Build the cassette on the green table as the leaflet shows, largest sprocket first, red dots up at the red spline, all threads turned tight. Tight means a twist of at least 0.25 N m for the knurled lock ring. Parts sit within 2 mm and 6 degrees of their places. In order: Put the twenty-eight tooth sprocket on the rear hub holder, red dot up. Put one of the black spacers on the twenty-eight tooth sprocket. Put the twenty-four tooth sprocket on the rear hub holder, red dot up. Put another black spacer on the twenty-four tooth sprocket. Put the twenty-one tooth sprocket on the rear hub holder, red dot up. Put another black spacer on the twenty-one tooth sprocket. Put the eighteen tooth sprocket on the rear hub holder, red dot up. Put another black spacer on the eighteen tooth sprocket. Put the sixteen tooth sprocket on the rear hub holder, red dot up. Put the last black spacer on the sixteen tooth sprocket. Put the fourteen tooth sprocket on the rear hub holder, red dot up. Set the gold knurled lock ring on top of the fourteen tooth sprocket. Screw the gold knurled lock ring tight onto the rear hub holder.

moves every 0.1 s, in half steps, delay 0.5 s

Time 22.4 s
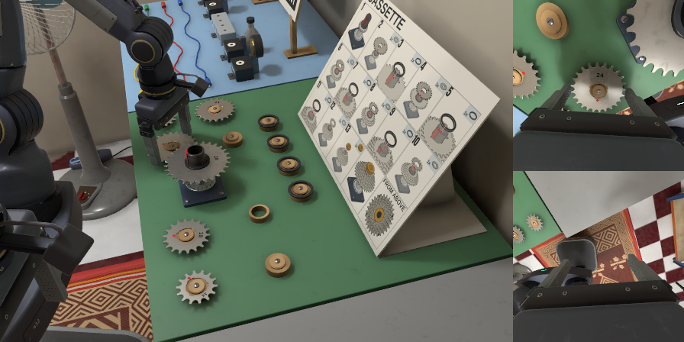C540 R442608318500600500491500400110e364552320 L445664466500600499457499410102e389553477

L519430466500466500500
L526444454500466500500
L533458445500466500500
L538474437500466500500
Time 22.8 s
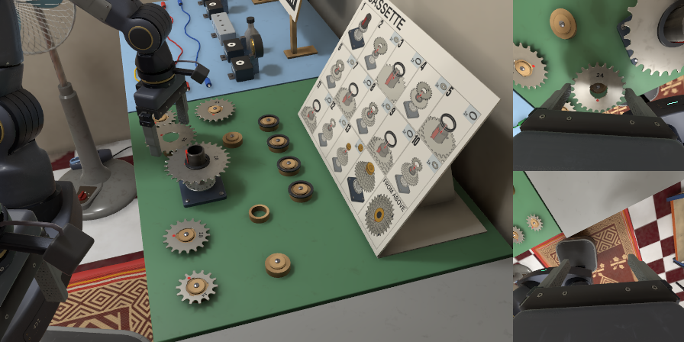C540 R442608318500600500491500400110e364552320 L446656465500600499466499406102e384552477

L541486429500466500500
L541502429500466500500
L538514433498468500500
L526522454498476500500
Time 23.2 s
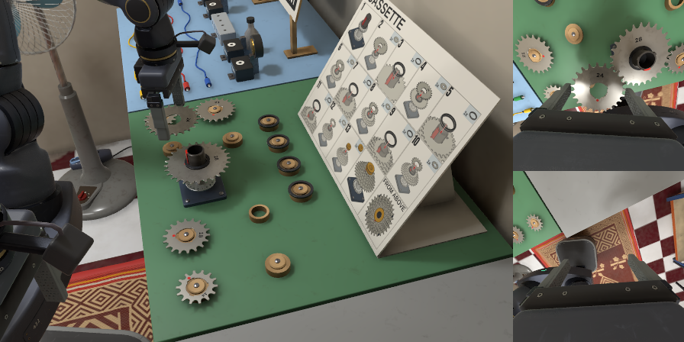C540 R442608318500600500491500400110e364552320 L451641457500600500491500400102e381552477

L512522479500486498500
L503514494500494498500
L498506500
hold
